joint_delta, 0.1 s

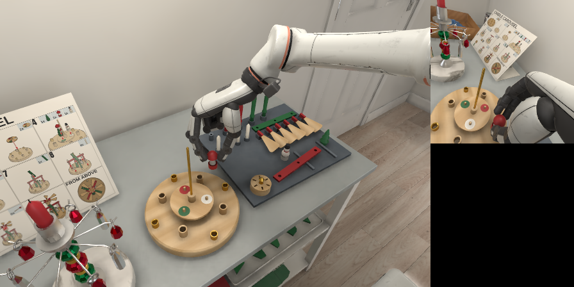R joints 0 10 99 22 69 -77, 594 155 159, -20 18 -96, 71 70 -2, 21, tips 21 46 176, 33 87 178, 8 89 178, -14 61 80, -31 59 72. Torso joints 395. Base. Camera 188 417 644, 61 -40 -68, -55 -84 1

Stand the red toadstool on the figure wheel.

R453526488522475505485t500508498i500497499m500495498r500500500l501500500 B500500500
